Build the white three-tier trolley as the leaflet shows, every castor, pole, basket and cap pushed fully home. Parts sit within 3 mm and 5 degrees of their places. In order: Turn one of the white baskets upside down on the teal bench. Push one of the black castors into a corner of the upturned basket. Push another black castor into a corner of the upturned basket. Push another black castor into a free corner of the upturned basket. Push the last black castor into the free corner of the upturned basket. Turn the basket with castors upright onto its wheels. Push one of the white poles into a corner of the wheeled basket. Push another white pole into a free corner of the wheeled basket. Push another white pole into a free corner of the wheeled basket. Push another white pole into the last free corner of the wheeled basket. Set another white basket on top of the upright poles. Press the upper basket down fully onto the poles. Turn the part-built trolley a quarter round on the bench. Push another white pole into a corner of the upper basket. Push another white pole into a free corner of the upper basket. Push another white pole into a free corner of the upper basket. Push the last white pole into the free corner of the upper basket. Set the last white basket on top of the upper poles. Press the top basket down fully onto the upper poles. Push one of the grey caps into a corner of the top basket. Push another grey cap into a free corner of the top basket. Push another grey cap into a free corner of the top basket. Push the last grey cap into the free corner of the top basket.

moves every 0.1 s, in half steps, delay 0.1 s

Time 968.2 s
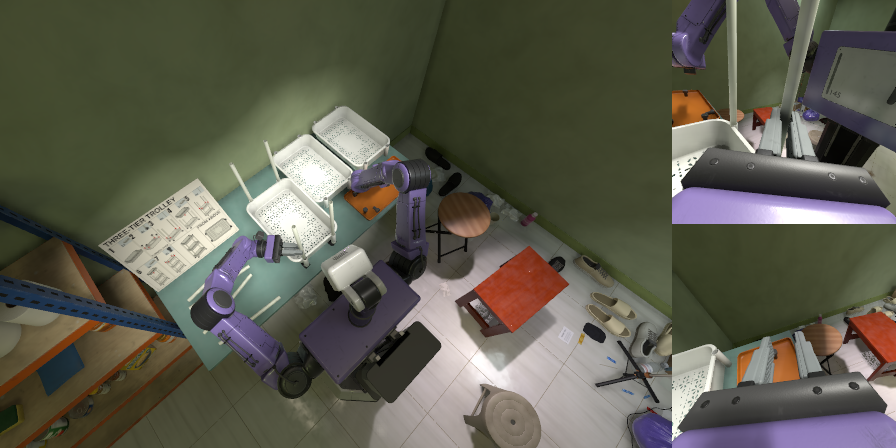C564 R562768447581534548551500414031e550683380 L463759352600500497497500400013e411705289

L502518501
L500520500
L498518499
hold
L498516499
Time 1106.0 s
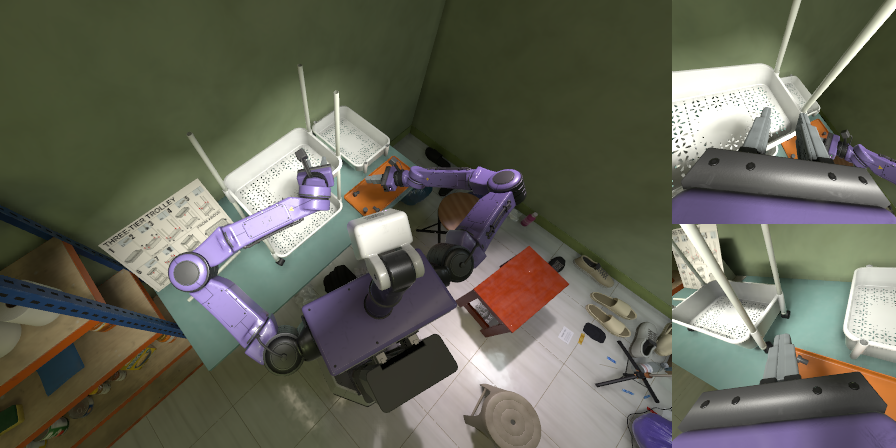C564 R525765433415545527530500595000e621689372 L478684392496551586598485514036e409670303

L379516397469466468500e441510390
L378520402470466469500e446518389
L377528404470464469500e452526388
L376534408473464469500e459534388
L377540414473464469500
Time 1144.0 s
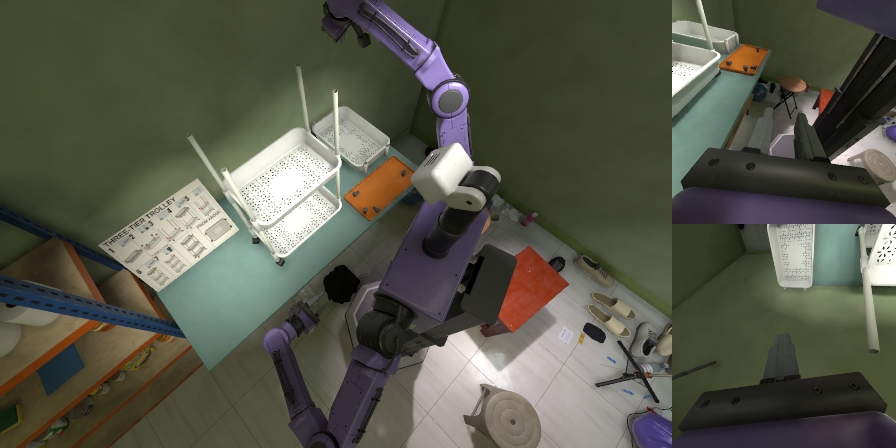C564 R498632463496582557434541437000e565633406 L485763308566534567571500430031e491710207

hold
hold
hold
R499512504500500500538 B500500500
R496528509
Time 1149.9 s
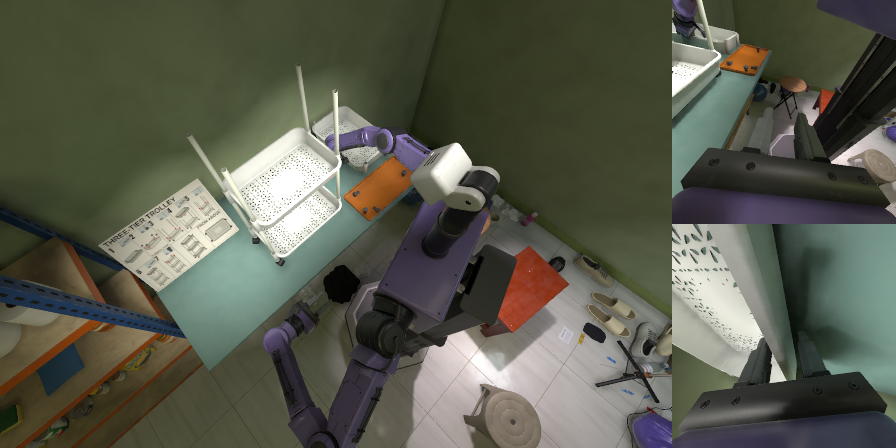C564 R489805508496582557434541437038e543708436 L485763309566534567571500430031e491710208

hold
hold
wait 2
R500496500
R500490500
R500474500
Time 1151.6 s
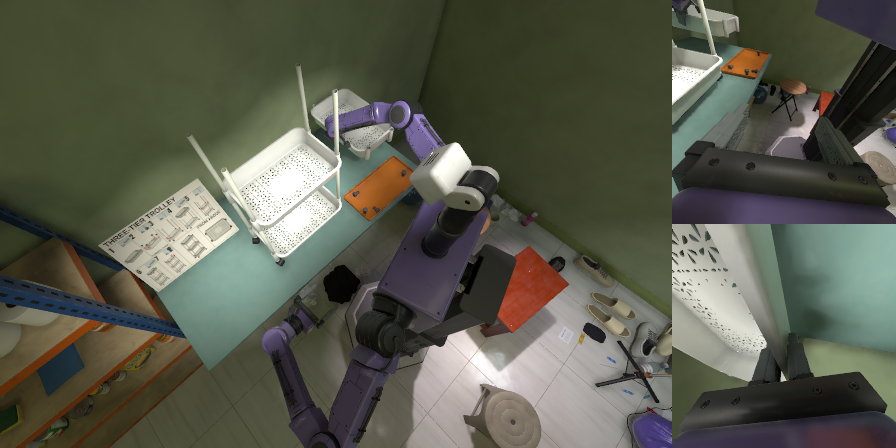C564 R491774507496583556433540437015e552683441 L484760309566532568572501430094e492711207

R541352466e584400496 L486444510518498495500
R542350461e586406489 L481442513521498495500
R542352458e586414482 L477442515519498494500
R541352456e584422478 L476444517521496495500
R539352454e582430474 L476444517521496495500
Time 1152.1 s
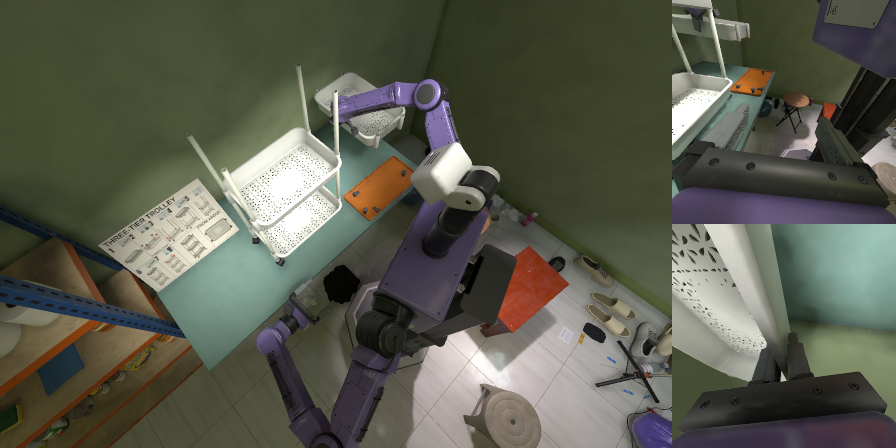C564 R498747501495582556433539437015e568665440 L481750311566522572573507432094e493712207

R539352452e578436469 L476446520521496495500
R537352450e573440466 L476444520521496495500
R535354447e568444462 L476446520521496495500
R534354445e560448459 L475446522522496493500
R530354443e556450456 L475446522522496493500
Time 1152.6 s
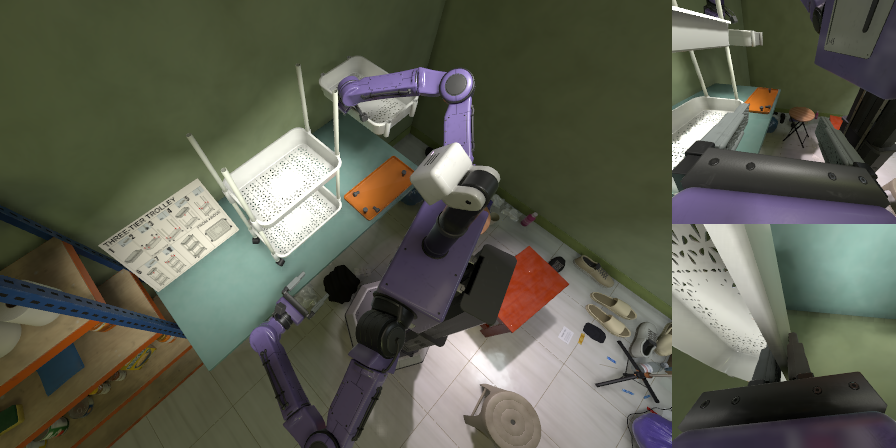C564 R505722493495583556433539437015e583653435 L477740315565512575574513434094e490711208

R528354439e548452453 L475446522522494493500
R525354437504498498500e543456452 L477446523521494495500
R522356435506496499500e544480472 L478446521521494495500
R516358436513490499500e548514505 L479446522521494495500
R513364440522484501500e549538527 L481448521521494495500
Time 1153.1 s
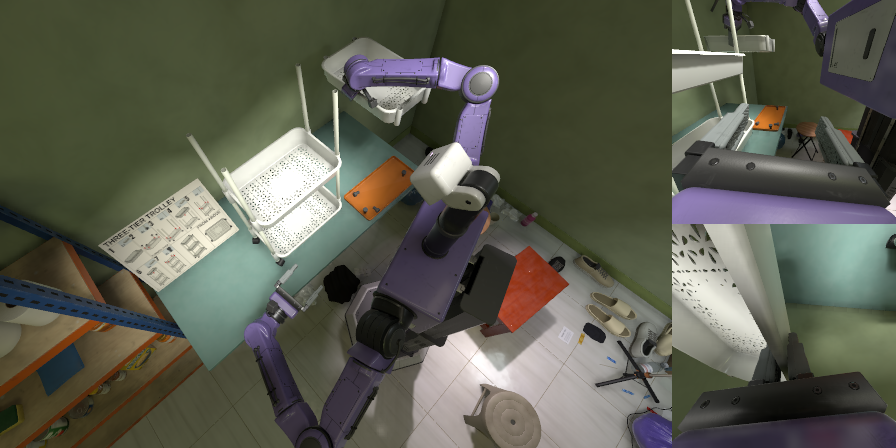C564 R510693480495582557434540437015e593644427 L472729319562497578577519439094e485708210

R508374447529476504500e547552538 L482452522519494494500
R506382453537472507500e541552536 L485456518519494494500
R502386452540468509500e535548530 L486458517518494495500e470450518
R497394452540468509500e527542524 L487460515516496494500e473454518
R498420462531476507500e517528517 L490470510512496496500e481466513
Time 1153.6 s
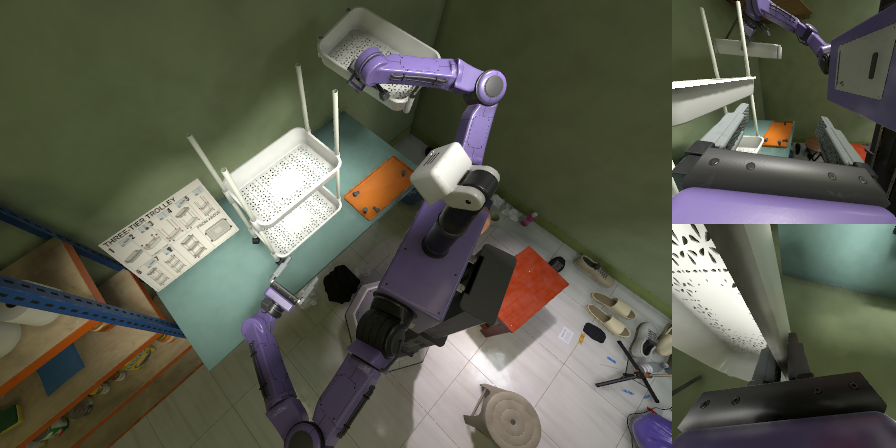C564 R511670470482569570443551436015e602652433 L469721323559486579580524445094e480701213

Le489482509
hold
hold
R500496500
hold
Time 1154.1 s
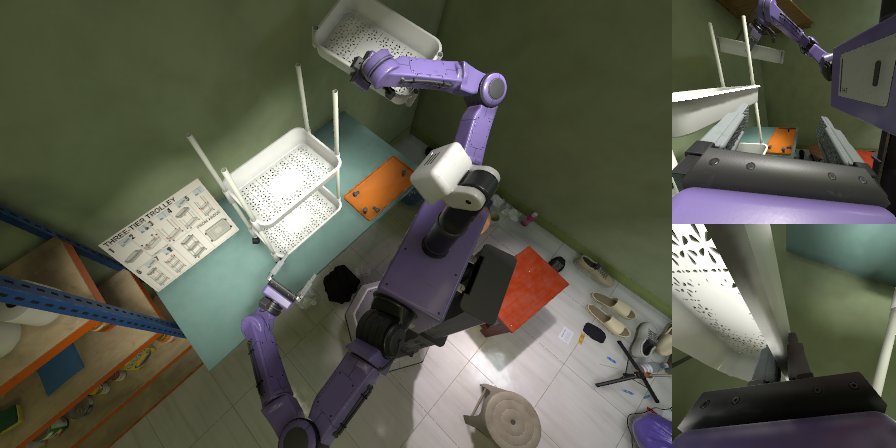C564 R511663467474561575447556437015e604656435 L468718324558481579581525447094e478696214

hold
hold
R497466480513488502500e501512506 L497488505506500499500
R492434463523478506500e502522514 L492474511510498497500
R487404442532468510500e498530520 L488462516515496496500
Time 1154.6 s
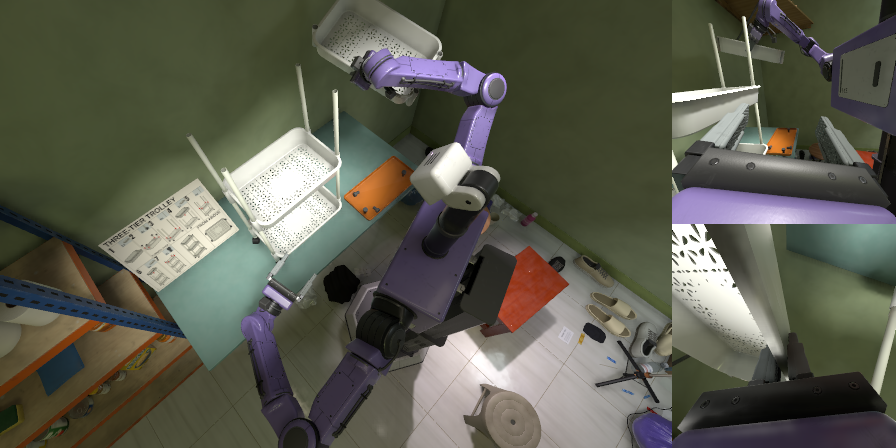C564 R510661466472559576448557437015e604656435 L468717324558481579581525447094e477696215

R485390431534462514500e491530523 L487454518519494494500
R479384422532460517500e485526521 L489452519520492492500
R475380414527458517500e473518518 L488450521522492493500
R470380408523456516500e467502509 L488448521523492492500
R464380399518454513500e465484497 L487444522523492492500
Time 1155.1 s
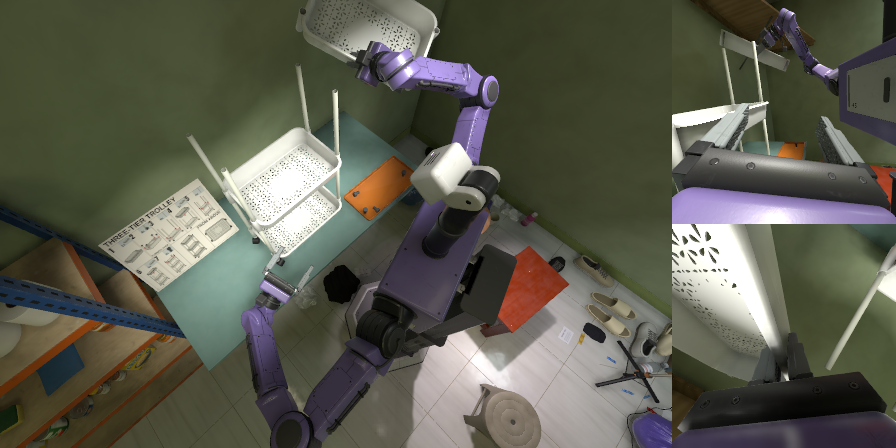C564 R507640452448541575458565437015e602661438 L466709328554469578584528453094e474692218

R457386391513452509500e465466487 L487442522524492490500
R450390384508452506500e460452477 L488442524524492490500
R444400378502452501500e451444468 L488442524526490491500
R438408376498452496500e444438461 L488444524526490491500
R431422373494452488500e435436454 L488446524526490491500
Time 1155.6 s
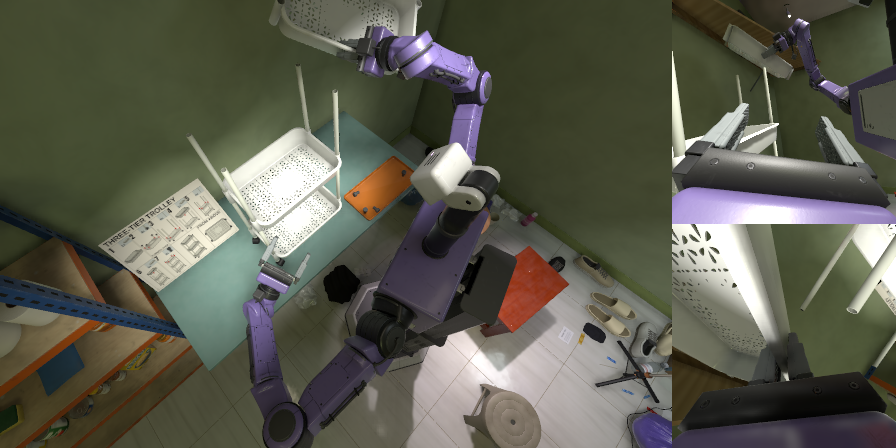C564 R498620432426534558476567430015e595655436 L463698333548454575588530462094e470688222

R428434373490452483500e425436447 L488446524524492490500
R424450375489454478500e418440440 L490448525524492490500
R423462380490456473500e412446433 L491450523524492490500
R423478384490460469500e409454428 L493454524522492489500
R425492391491462467500 L493456524521492491500
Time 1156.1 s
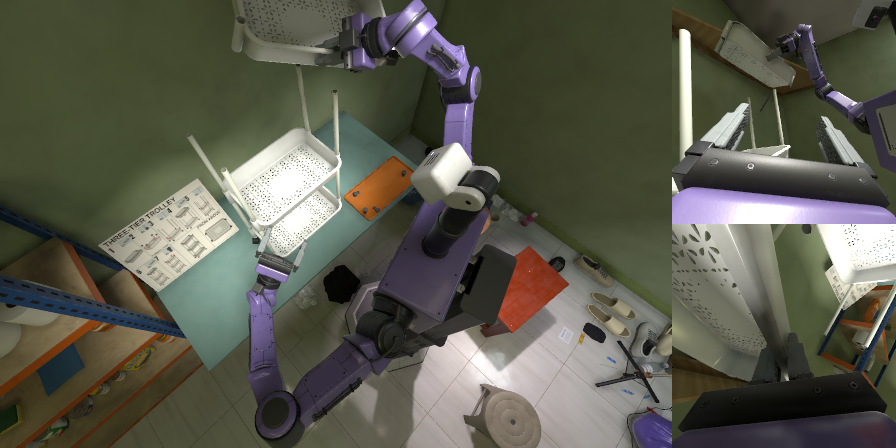C564 R485609409418548531508563423015e581643426 L461688337541440569591530472094e466686227

R425508398491464464500 L493460524521492491500
R429520406494464464500 L494462525520492492500
R433536414495466462500 L494466525519492491500
R441548424497466463500 L496470527517494493500
R452560439498470464500 L495476528516494492500
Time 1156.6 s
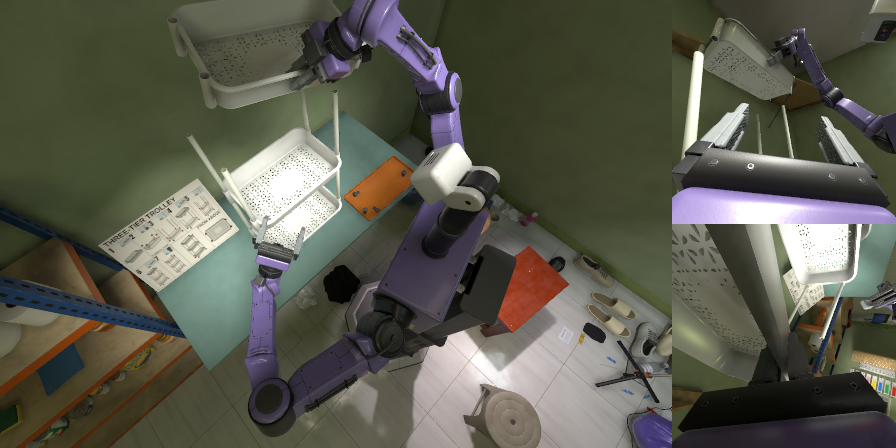C564 R471612390428569508541552425015e563637411 L460681342534429562594528480094e462684234

R465564453499472467500 L498480528513496495500
R477556469501480474500 L497486525
R487544484503486482500 L499490519
R496526492 L499494512503498500500
R501512496502496497500
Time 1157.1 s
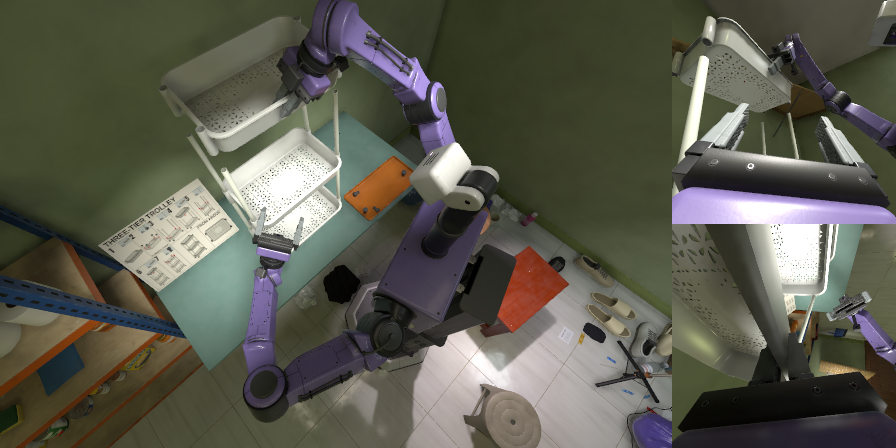C564 R465622383442581497561541433015e552638404 L459678347530424558595526484094e458684240

L502498501501500498500
hold
hold
hold
hold
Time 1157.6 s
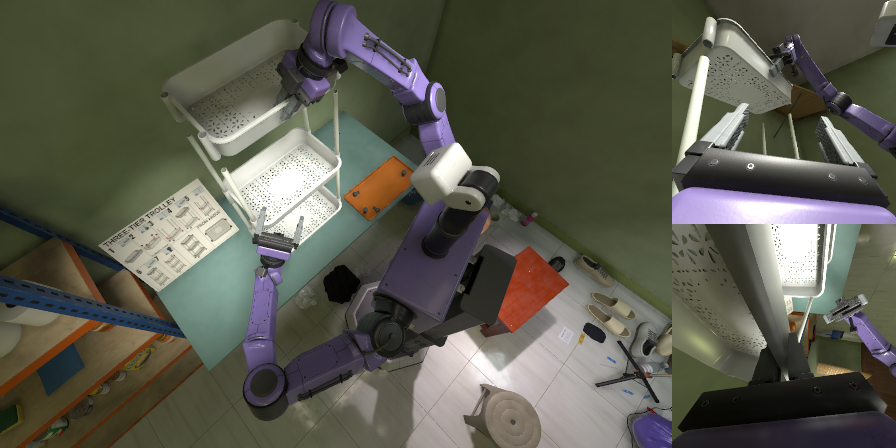C564 R465624383443582497563541434015e552638404 L459677347530424557595526485094e458684241

hold
R500506500499498502500
R500516500
R499528502498496499500
R498536503498496499500
R499540504
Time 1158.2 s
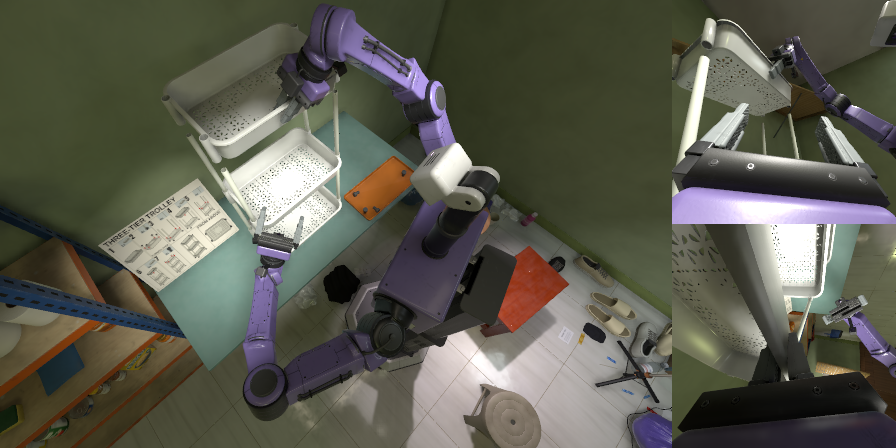C564 R465626383443582495564540434015e552639406 L459677347530424557595526484094e458684241

R499540502e503518537
R502532501
R501524498
hold
hold
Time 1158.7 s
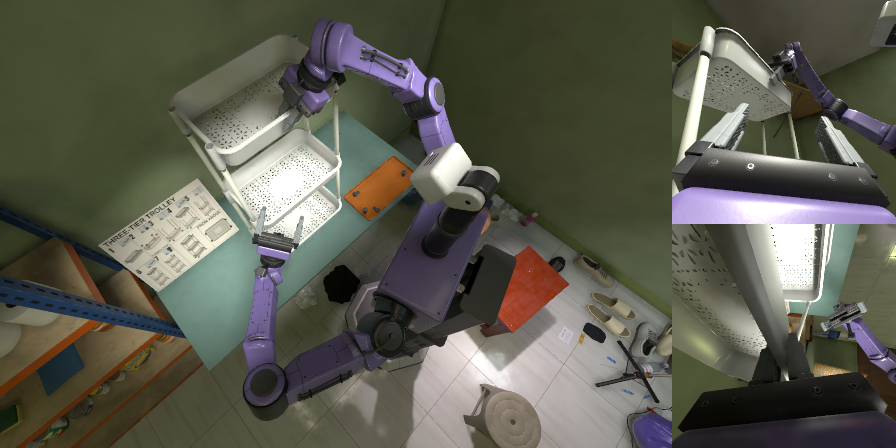C564 R464632383444582494564539434015e553642412 L459677347530424557595526484094e458684241

L501500498
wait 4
R502500501
R502502501
hold
R503504500
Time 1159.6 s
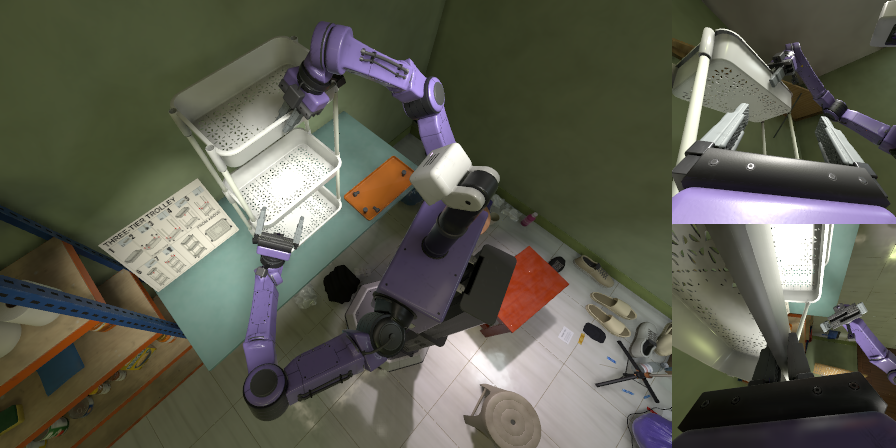C564 R464634383444583494564539434015e554642413 L459677347530424557595526485094e458684241

R503504500
R503506500
R500506500
R500508500
R500506500
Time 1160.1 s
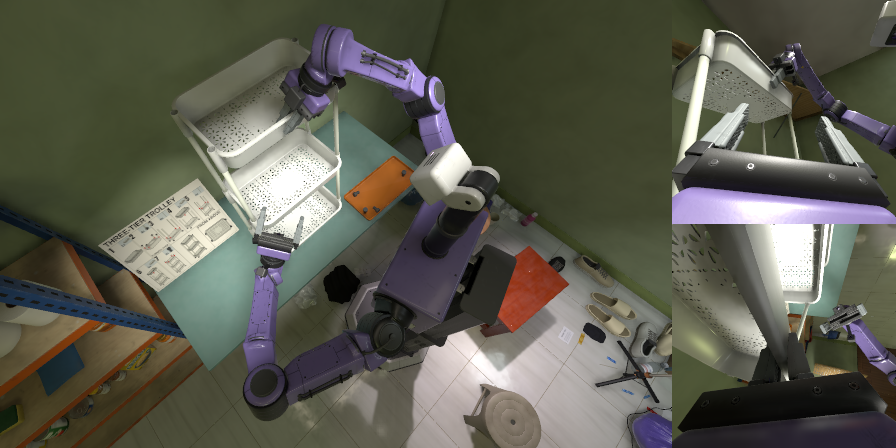C564 R464635383444583494564539434015e554643414 L459677347530424557595526485094e458684241

R500506500
R502504501500500500500
hold
R500502500
hold
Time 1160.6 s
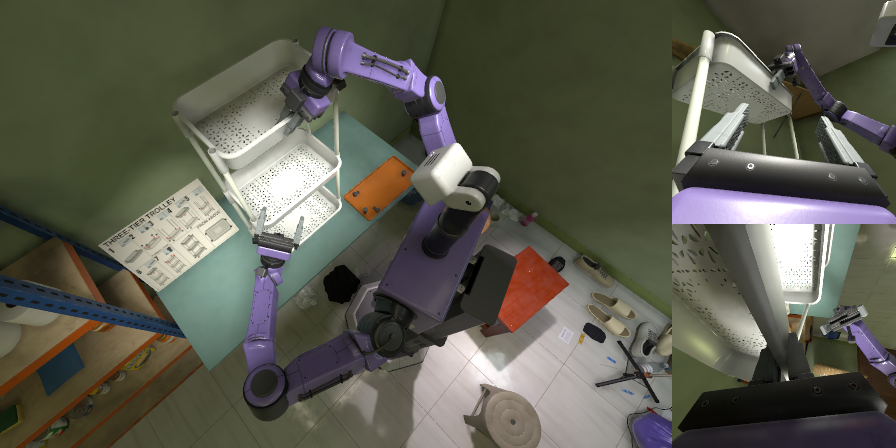C564 R465636383444582494564540435015e554643415 L459677347530424557595526485094e458684241

hold
hold
hold
R502500501
R502500501498500499523
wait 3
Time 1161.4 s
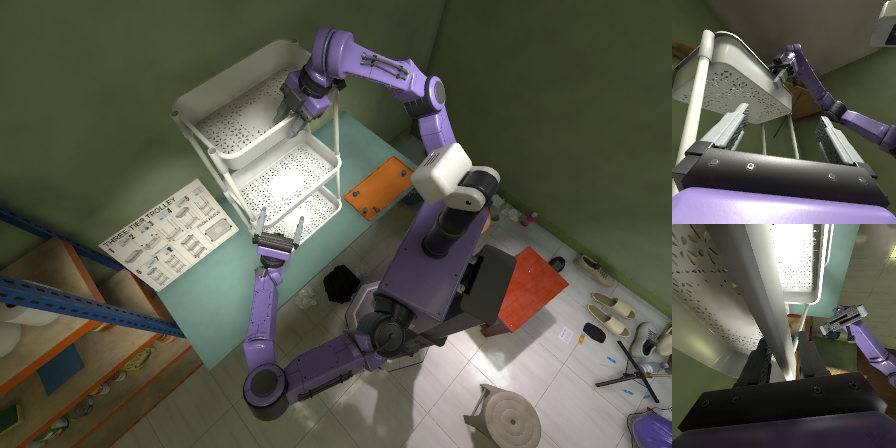C564 R465636383444583494564539434038e554643415 L459677347530424557595526484094e458684241

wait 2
R504494501
R509486501
R519472501
R529458504
R542440503
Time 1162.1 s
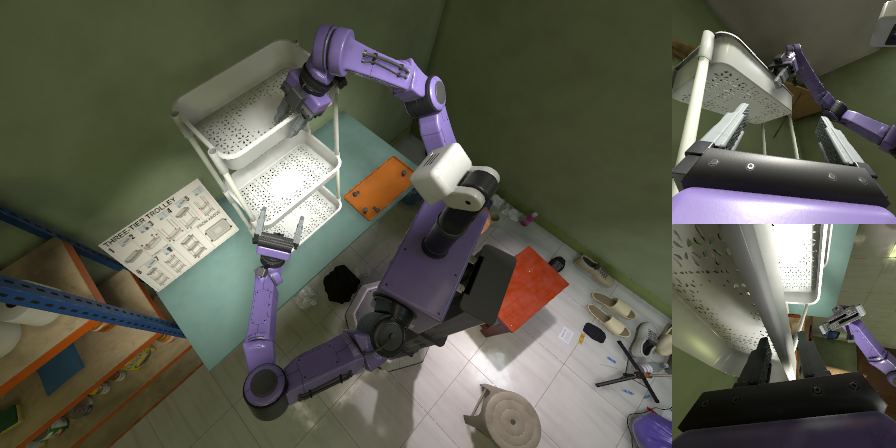C564 R465634383444583494565539434038e555642414 L459677347530424557595526485094e458684241

R550428506 L503498500500500500460
R551422507498502499500 L500494500497498500460
R549426510494504498500 L498486499496494499460
R540442513485510497500 L493472500492488497460
R528458515476516493500 L488458499488484496460
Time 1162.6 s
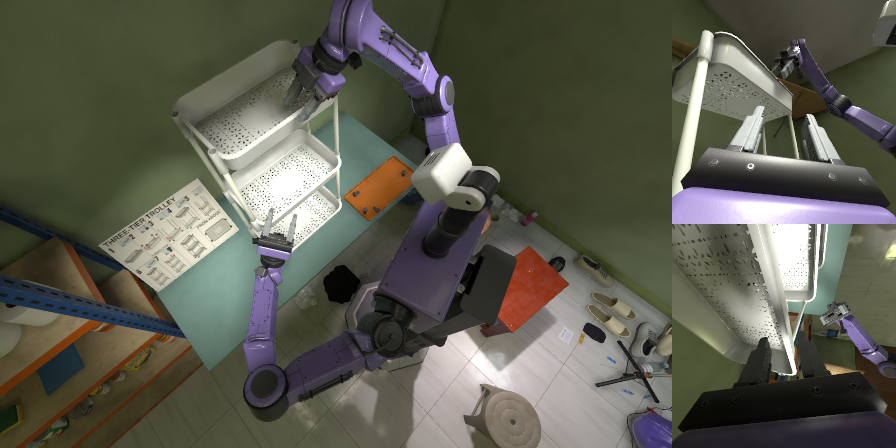C564 R474622384444583493564538434038e558637409 L459677347529424558596526485054e458684240

R521476519467522491500e496498492 L482448497486478495460
R514486522464524489500e494502498 L480446498483476496470
R508494516470518491500 L482460497e528506454
L490476498492488497500e518524464
L496490499e507540476
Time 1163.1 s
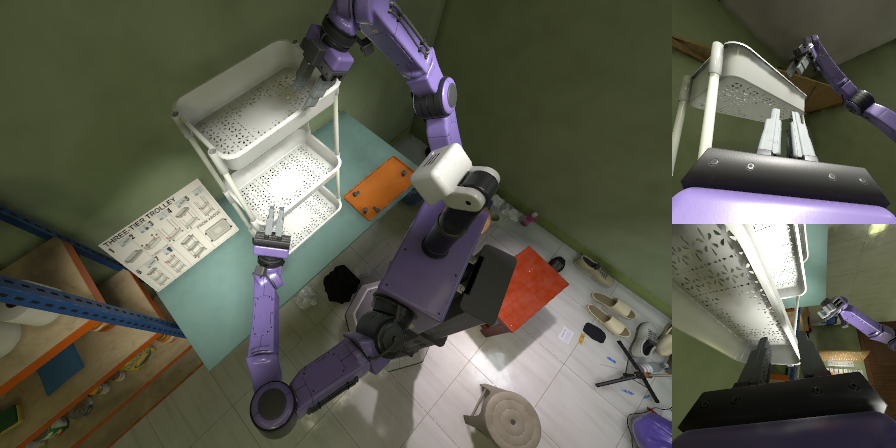C564 R478616388447583484557521421038e558636407 L456668347520429567597522495014e464682232

R499500502 L498498499498498499500e504544481
L498500499e501546488
Le502542487
R502500501499502502462 L498498499e501542491
R504498505490508498500 L490486498494492498500
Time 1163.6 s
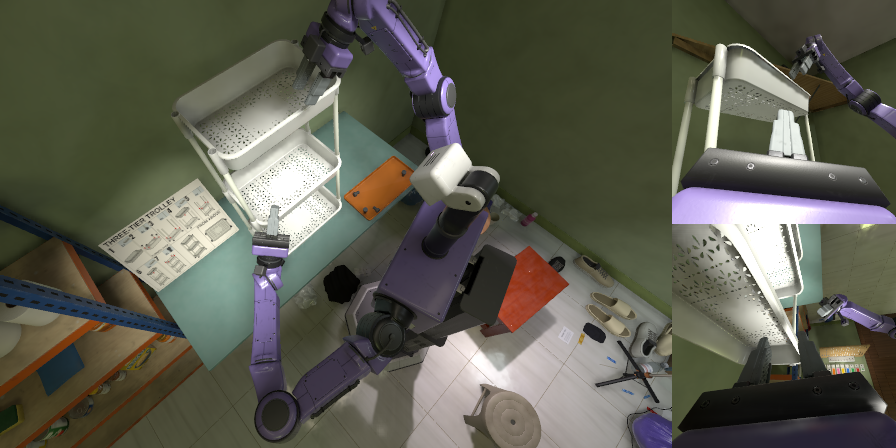C564 R478616388448584482556517419038e558636407 L456667346518430569598521497000e464690228

R506496512476516493500 L479470495489484495500
R509496519465524487500 L470458491482478495500
R509496521459528486500 L465452490476474493500
R508496523457530484500 L461454490470474491500
R507496525457530484500 L458456490466472489500
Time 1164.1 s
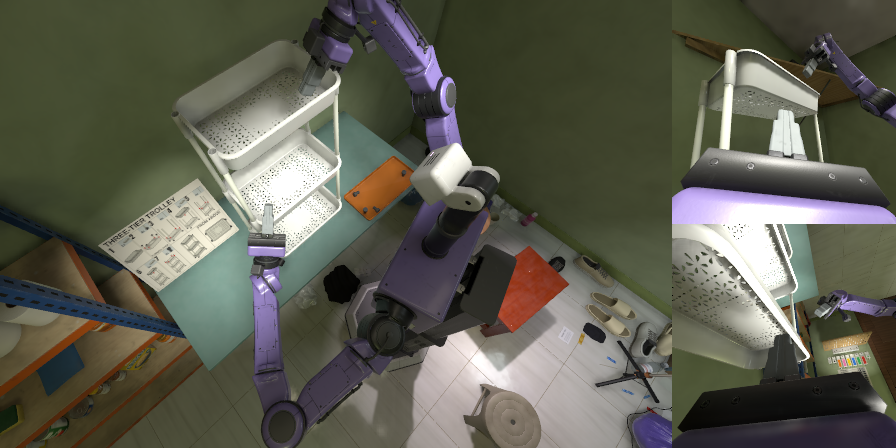C564 R479616390450583475548503412000e558637407 L452662346510434575598519504000e468693223

R507496525455528483500 L455458491462472488500
R508496523455528483500 L454458489460472487500
R508498523455528483500 L452460488460472487500
R507498525458528483500 L452460485463472486500
R505498523461528482500 L453464487466472486500
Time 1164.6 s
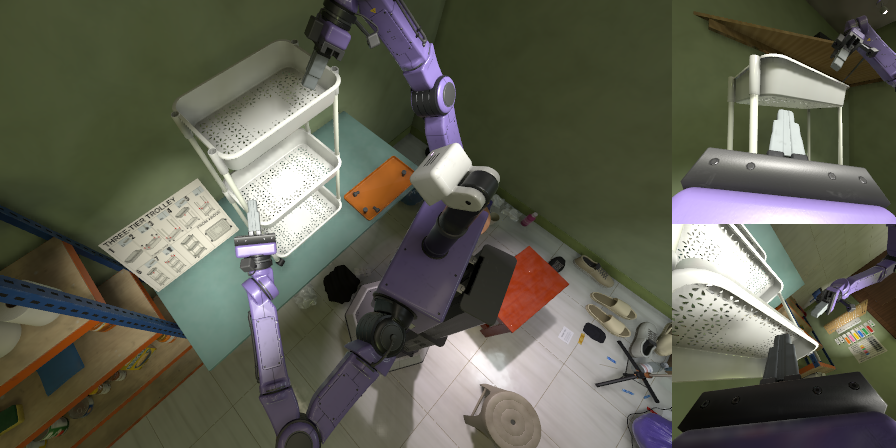C564 R480615394452579461529473408000e558638410 L444654344491454588597515517000e475692217

R505498521463524483500 L460468487470478486500
R503498520465522483500 L462472488472478488500
R503498520465522483500 L458470487473478486500
R504496522462524481500 L452466485473474486500
R504496525461526480500 L447462485474472484500
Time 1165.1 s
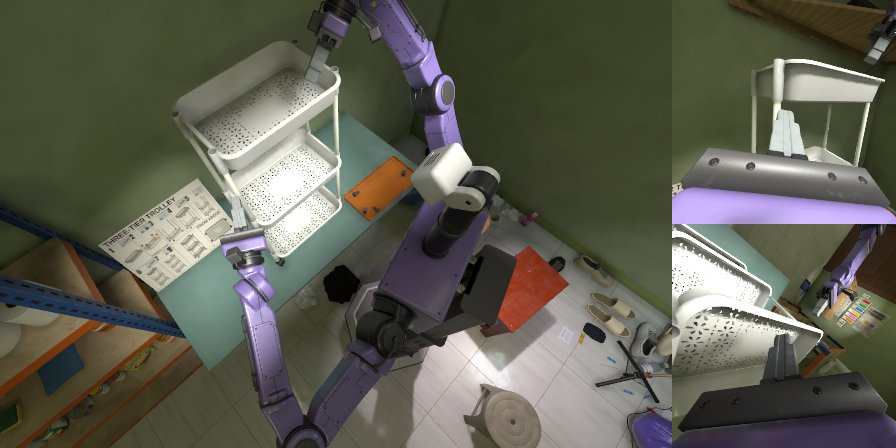C564 R481615398454574452512451414000e559639413 L437649342476472593595512528000e476691216

R504496525459528478500 L447460485474472484500
R504498525458528476500 L449460486475472483500e489454519
R504498525458528476500 L449460486477474484500
R503498527458526476500 L449458486479474485500
R503498524462524478500 L452462488480476486500
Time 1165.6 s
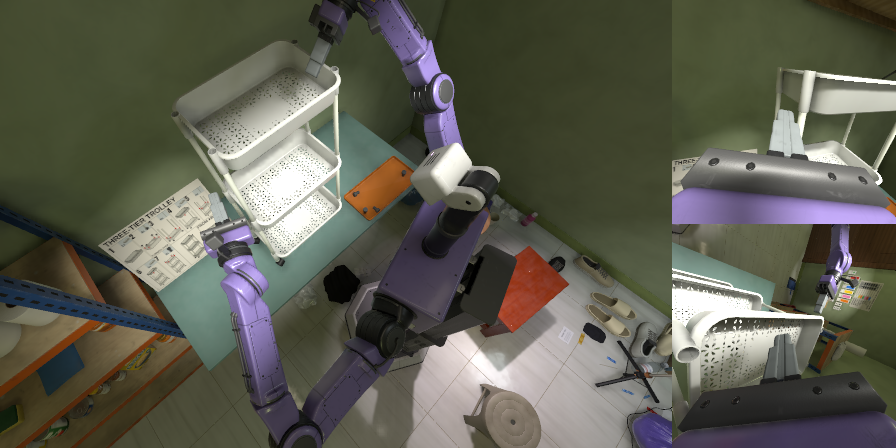C564 R482614403454566440488429431000e559641416 L426641339457492590590508544000e474684219

R502498518473518483500 L466472493485482490500
hold
R500500503493504495500
hold
hold
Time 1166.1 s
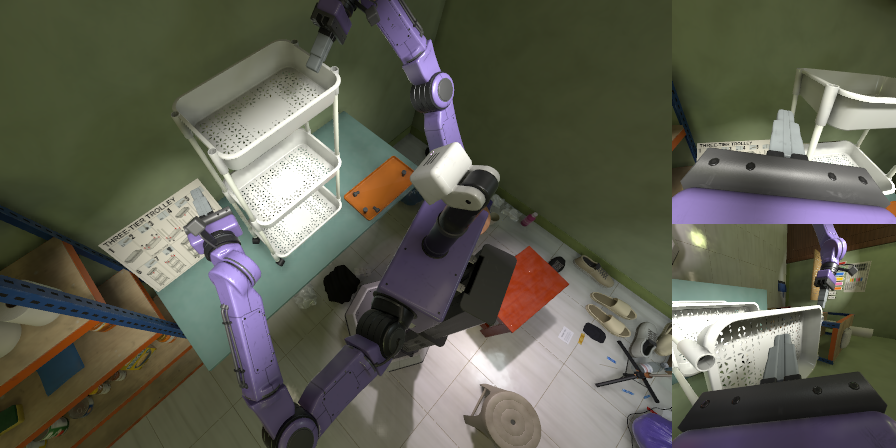C564 R482614406454560435473420446000e560643419 L420636338447504585585507552000e472677223

hold
R500498510489506492500 L486486500496492495500
R502498518477514484500 L472474498491484491500
R500498524466520476500 L458462497489478488500
R500500527461524472500 L454458499488476486500
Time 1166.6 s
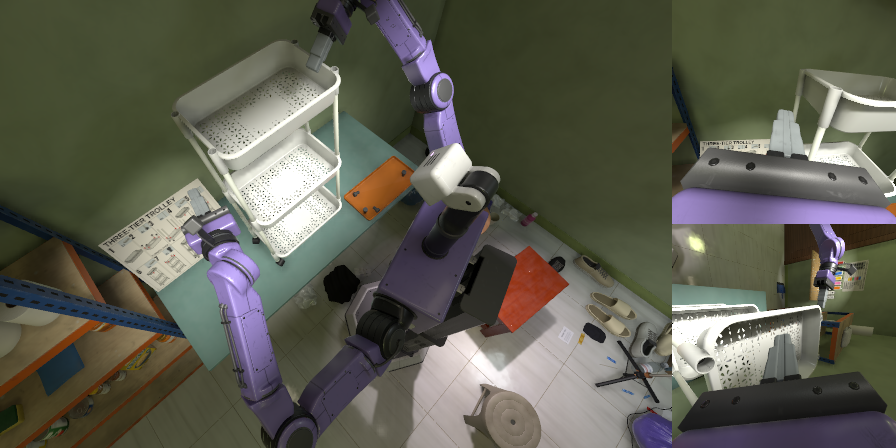C564 R482614407454558433469419450000e560643419 L418635338445506583583506555000e472675224

R500498527459524471500 L453456504488476486500
R502498528459524471500 L455454505489474488500
R500498527459522471500 L459454510491474489500
R500498527459520471500e499520522 L461454514491474489500
R498500528459520471500 L465454522494476488500
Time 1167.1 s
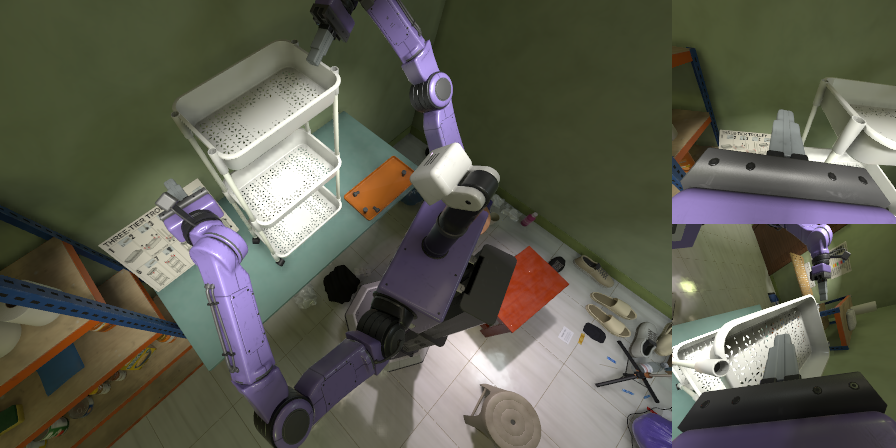C564 R482614412453549427449417478000e561645422 L409627338434517573574504567000e471664233

R496500529459520468500 L469454530494476488500
R496500529459518468500 L476456537495476489500
R496498529459518468500 L484458543496474492500
R498498528459516468500 L494464547496474492500
R498498528459516468500 L500468549497476490500
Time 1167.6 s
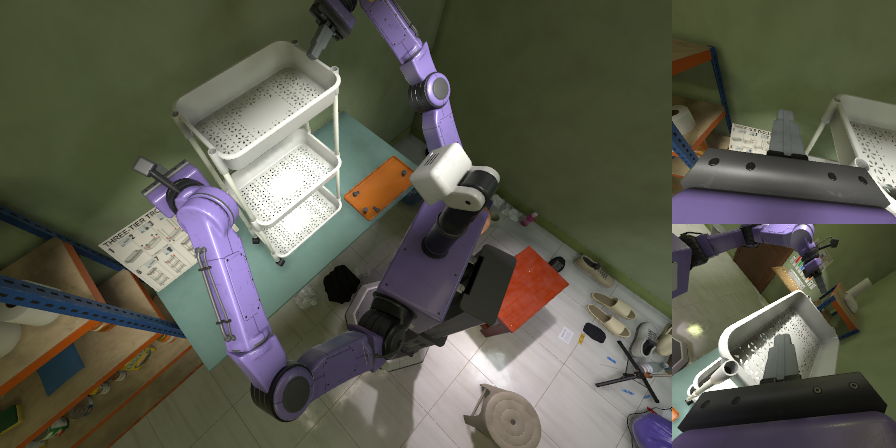C564 R482614417452539421433426504000e560649426 L404619343426525562565502576000e472652246

R496500529457514467500 L506474553495478489500
R495502531458514466500 L512478555495482487500
R494500530458512466500 L520484558492486484500
R492500529458510466500 L525488559490490483500
R492502526457510467500 L529494560489494480500
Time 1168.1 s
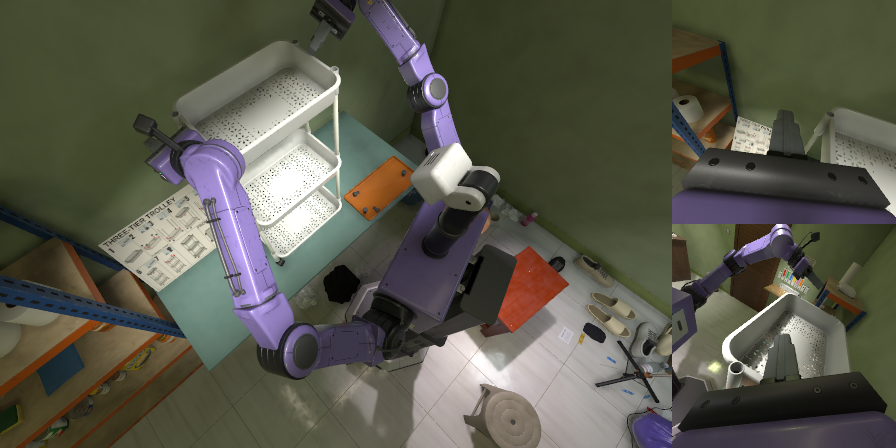C564 R481614423451526417420449531000e560652428 L404614353420533550553500585000e475643262

R492502526457510467500 L532496559490498483500
R492504526457508467500 L533500560492500487500
R490504527459508468500 L535502559494500491500
R490506525460506470500 L536508557
R489508522462506473500 L532514552
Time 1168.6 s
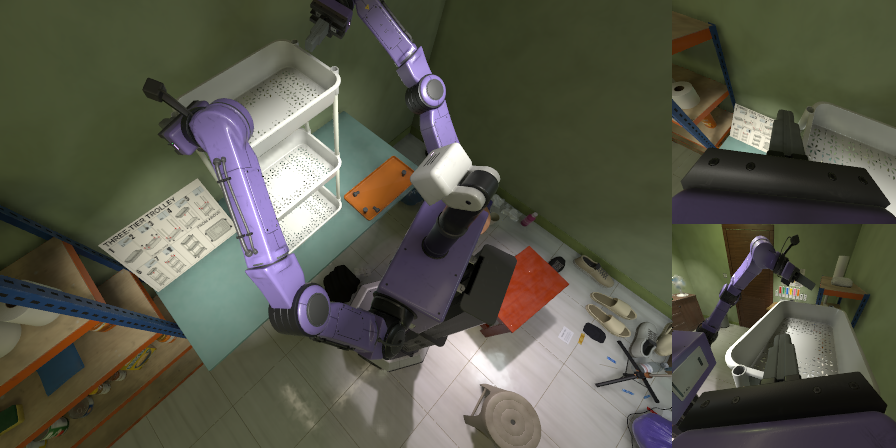C564 R479614428450513414414478546000e560655431 L410613365423544545551500586000e480638278

R491510516469504478500 L527516541
R493508510479502485500 L521516532
hold
R498502503495500497500
hold
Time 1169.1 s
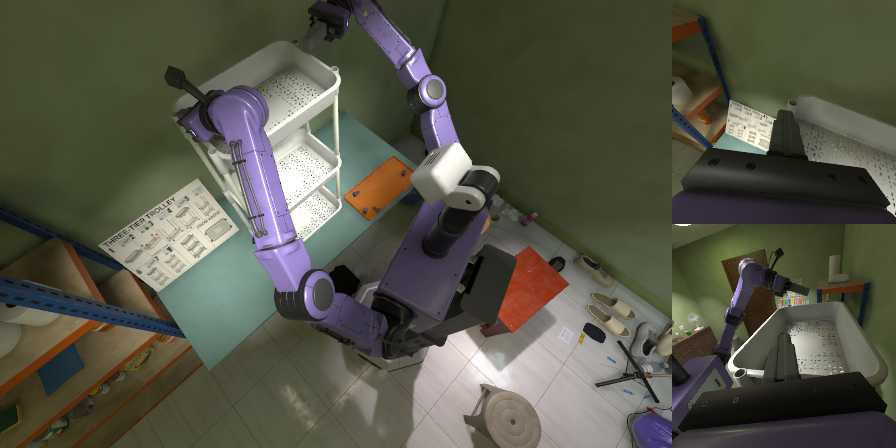C564 R478616431449504414414499551000e562658434 L415615373423545545550500586000e482638283

hold
hold
L502500501
hold
hold
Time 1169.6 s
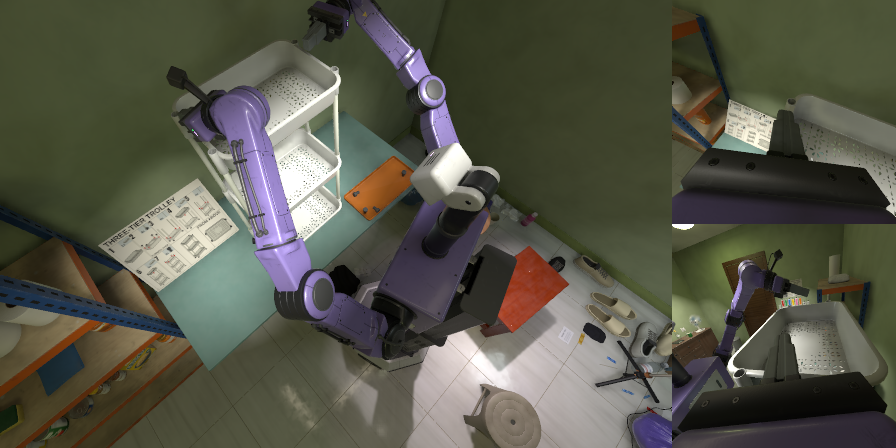C564 R478616431449504414414500551000e561658434 L415616373423545545550500586000e482638283

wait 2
R501504498 L500504500
R501510498 L500510500
R503518500 L499518502
R504526501 L500526503
R504530501 L499532502
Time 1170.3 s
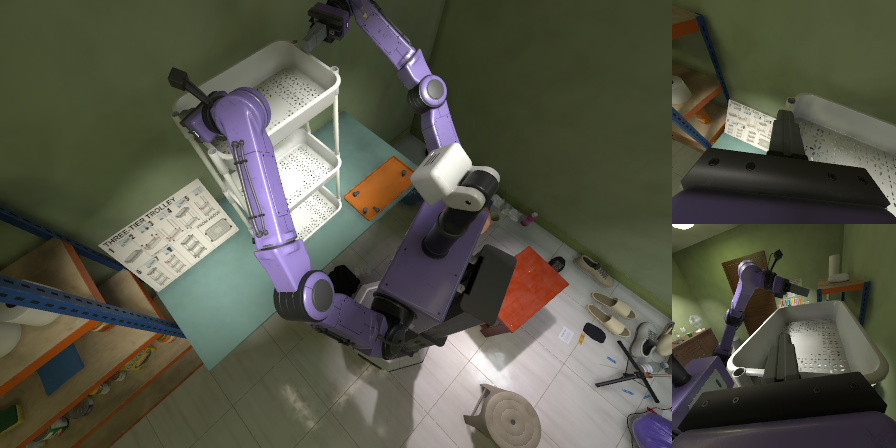C564 R478617431449504414414500551000e563658435 L415617373423545545550500586000e481638282

R503532500 L500534500
R502532501 L500534500
R500534500 L500534500
R500532500 L500534500
R501532498 L500534500
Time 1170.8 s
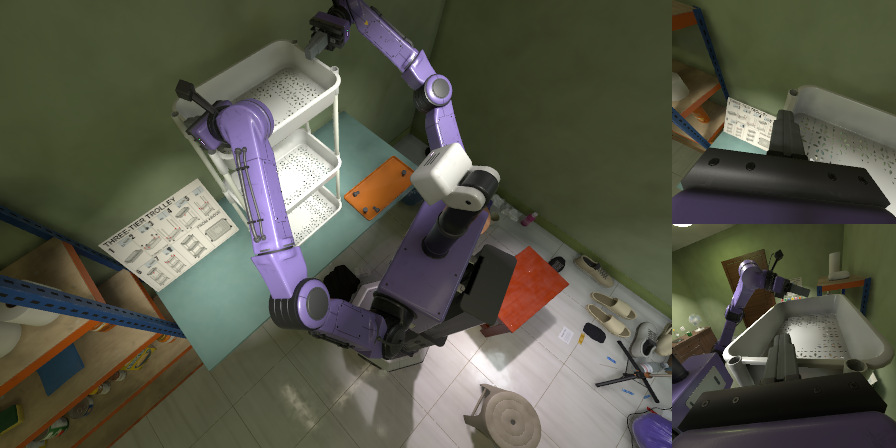C564 R478622431449503414414500551000e568661438 L415622373423545545550500586000e479639279

R500528500 L499538502
R496526502 L496544502
L490554508
R486520510 L486556510
L488556511
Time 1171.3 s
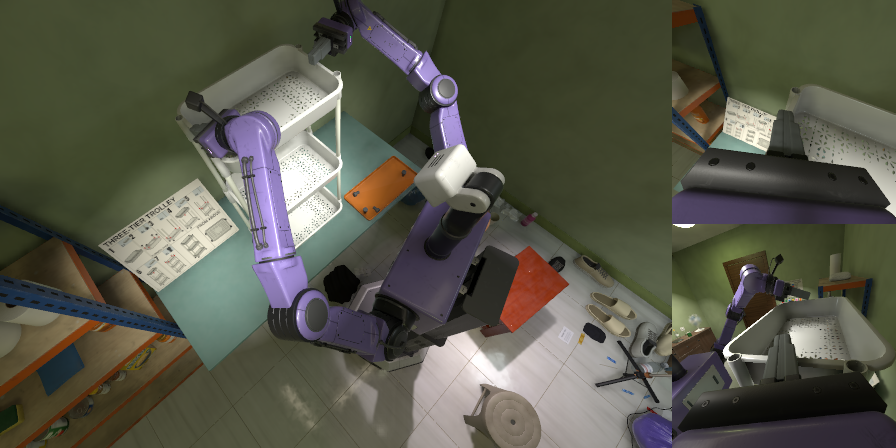C564 R480625430449502414414499551000e571662440 L417626372422543546550500586000e477640275

L488554511
R489516509
R487520508
R486528510 L484536513
R483538510e510516510 L482530515
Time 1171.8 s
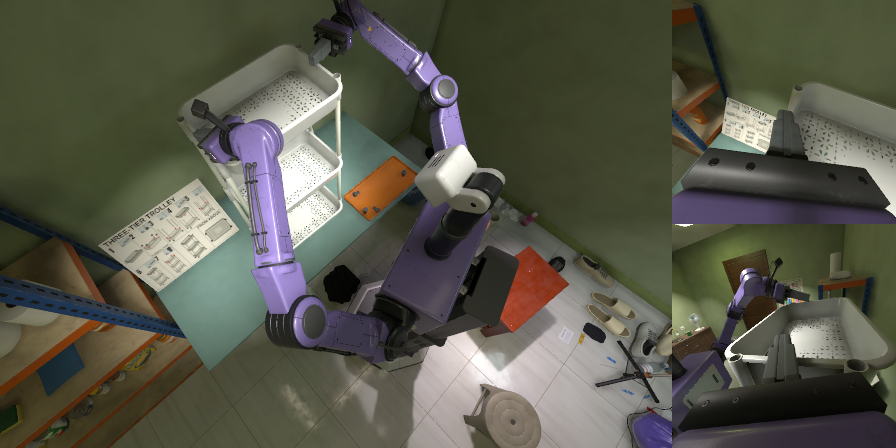C564 R480626430449502414414499551000e571662440 L418629372421541546551500586000e476641272

R480546511e512520511 L481526516
R480556511 L481520516
R481554513 L481518516
R482546512 L485514514
R484536508
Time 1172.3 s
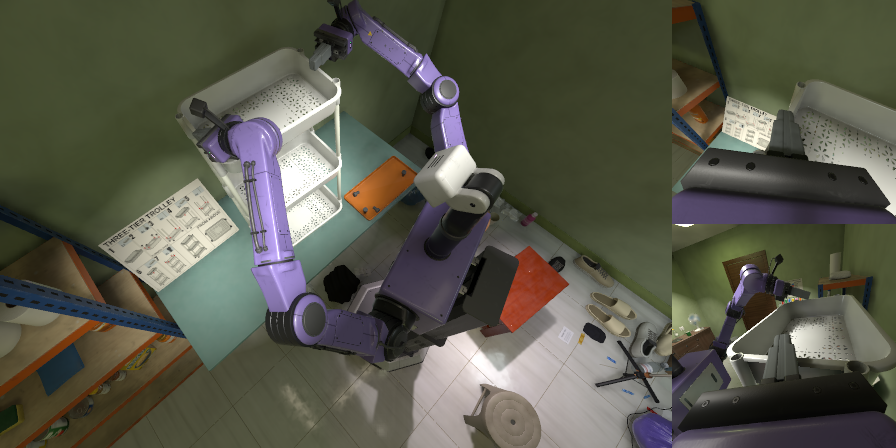C564 R480629430449501414414499551000e573665442 L417629372422543546550500586000e477641274

L488514506
hold
hold
hold
hold
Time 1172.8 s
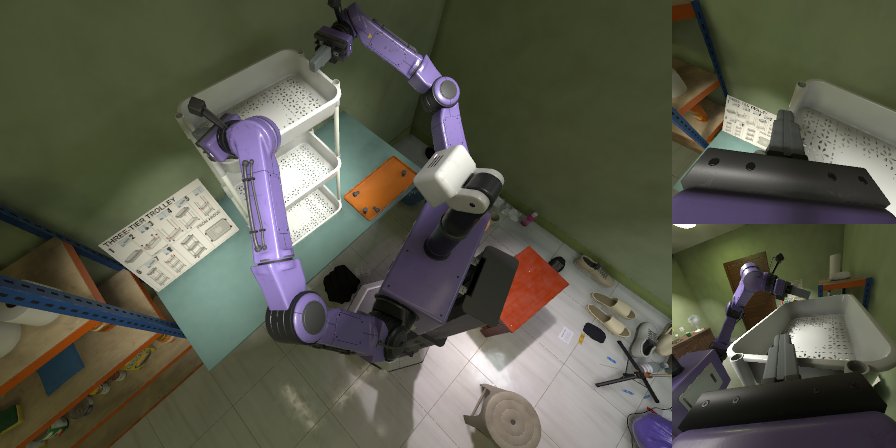C564 R480630430449500414414498551000e574665442 L417629372422544545551500586000e477641274

R484532508505500493500
hold
hold
hold
R484522508 L489506509
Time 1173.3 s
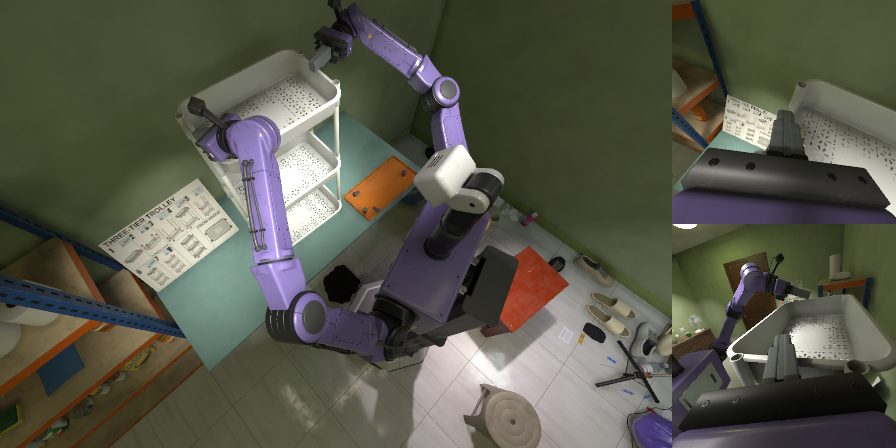C564 R480630430449500414414499551000e574665442 L417629372422544545551500586000e477641274

R485512507 L489494509
R487492508 L490476508
R491472506 L494456505
R496452502 L500442500
R505436496 L505438496
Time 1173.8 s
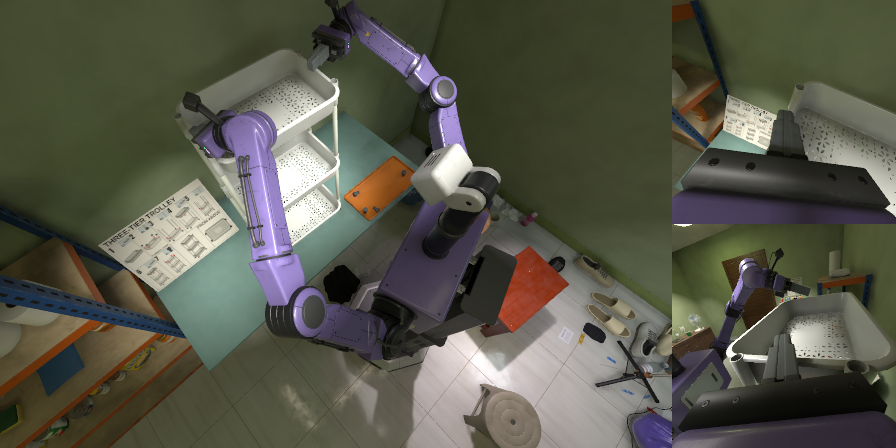C564 R479630431449502414414500551000e572664441 L416628373423545545550500586000e478640276

R509440491 L509448494
R507452493 L506464495
R502470497
hold
R496496502
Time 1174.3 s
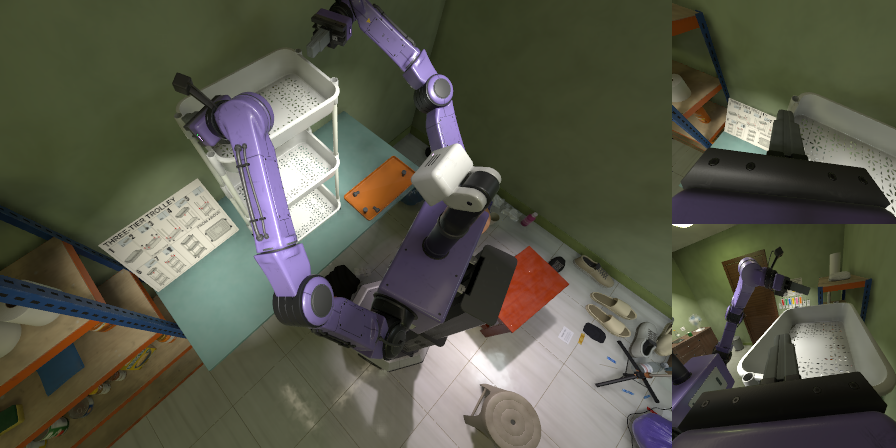C564 R480619430449504414414500551000e567660437 L416618372423545545550500586000e481638281

L500500500
hold
hold
hold
hold
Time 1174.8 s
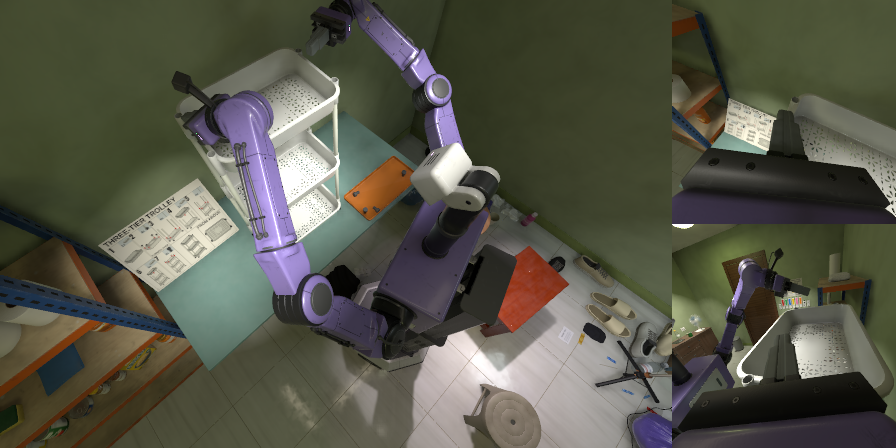C564 R479619430449504414414500551000e567659437 L416618373423545545550500586000e481638281

hold
hold
R498510496 L500510500
R496522492 L501522498
R489540488 L500540500
